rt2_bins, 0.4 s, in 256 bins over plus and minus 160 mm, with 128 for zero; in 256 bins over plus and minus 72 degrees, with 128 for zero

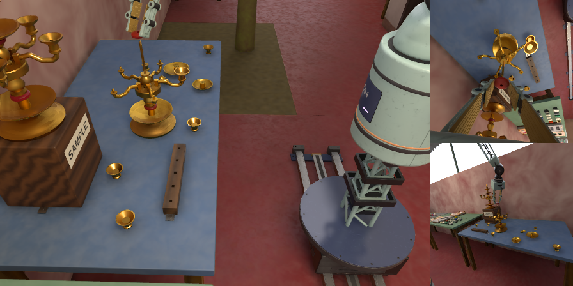R 865 -60 375, 29 40 -87, -81 58 0, 45. Base. Camera 595 912 784, 3 -74 -67, -100 -4 0

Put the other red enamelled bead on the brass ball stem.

0 128 128 123 128 128 128 204 128 128 128
